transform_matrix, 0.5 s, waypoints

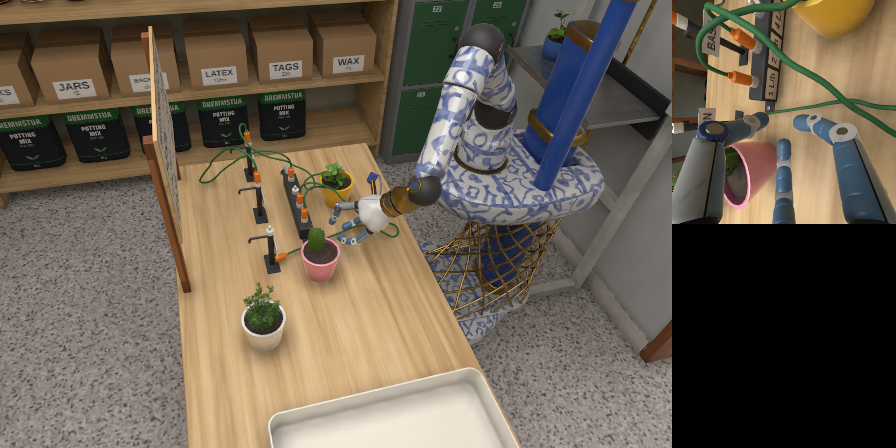R 548 215 58, 59 -37 -72, -62 37 -69, 31, tips 0 -28 147, 18 10 147, -18 11 146. Base. Camera 826 1039 953, -21 -67 -71, -97 26 5
matrix: -0.518 -0.621 0.588 0.548 -0.855 0.366 -0.367 0.215 0.013 -0.693 -0.721 0.058; gripper: 0.031; thumb: 0.000 -0.028 0.147; index: 0.018 0.010 0.147; middle: -0.018 0.011 0.146
base: 0.000 0.000 0.000

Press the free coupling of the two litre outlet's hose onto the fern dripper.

matrix: -0.513 -0.623 0.591 0.554 -0.858 0.364 -0.362 0.207 0.011 -0.693 -0.721 0.052; thumb: 0.000 -0.028 0.146; index: 0.018 0.011 0.147
